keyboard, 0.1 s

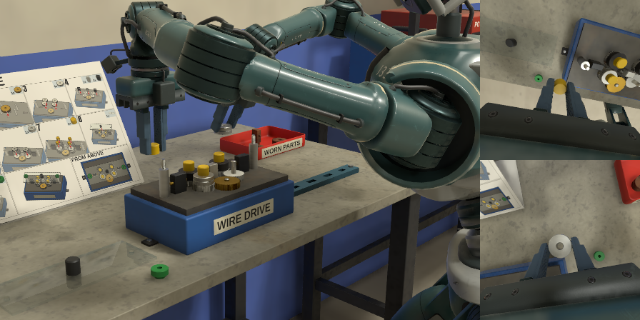R -34 365 1458, -34 88 32, 70 0 72, 39. L -148 320 1125, 0 100 -1, 70 0 72, 21. Base. Camera 514, 0 29 96, 100 0 0

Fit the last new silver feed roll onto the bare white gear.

R> d3 r7 s27 x13 L> x12
